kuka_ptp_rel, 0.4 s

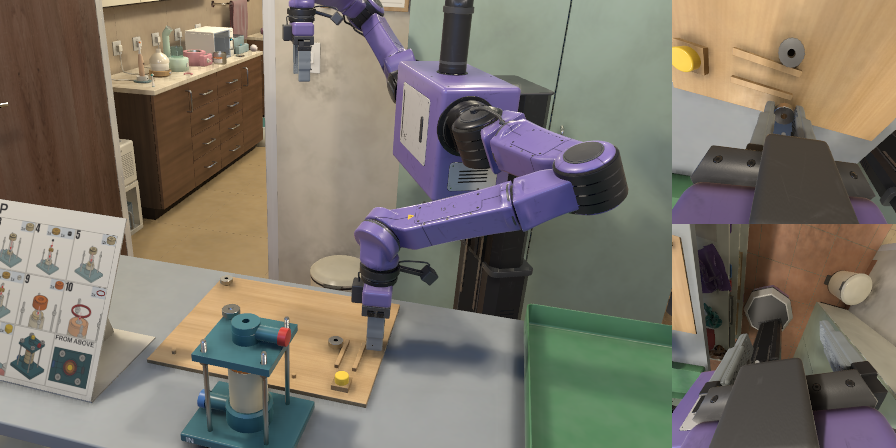R joints 159 56 57 116 89 126 -171, 360 -224 399, 0 0 -100, 0 -100 0, 94. L joints 66 106 88 133 -81 -79 34, 303 408 34, 0 0 -100, -31 -95 0, 26. Torso joints 794. Base. Camera 552 1303 676, -17 -90 -41, -98 18 3

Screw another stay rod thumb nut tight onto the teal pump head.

R: PTP_REL {A1 -0.26, A2 -0.34, A3 0.06, A4 -0.27, A5 0.11, A6 -0.17, A7 0.06}
L: PTP_REL {A1 3.90, A2 1.09, A3 10.64, A4 -3.82, A5 16.05, A6 -13.47, A7 17.00}
L: GRIP(16.6)
